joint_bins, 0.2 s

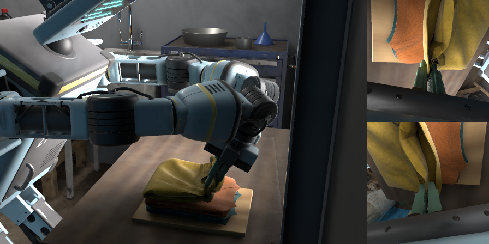R joints 129 11 -100 53 116 -108 -50, 566 -111 107, -43 -4 -90, 90 6 -43, 4. L joints 125 0 -93 43 114 -108 -38, 559 23 107, -44 -3 -90, -90 -7 44, 5. Torso joints 337. Base. Camera 738 -1032 575, -24 92 -32, 97 26 1

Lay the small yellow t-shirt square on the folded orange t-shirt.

127 125 128 121 126 127 124 7 127 124 127 119 126 127 123 10 128 128 128 128
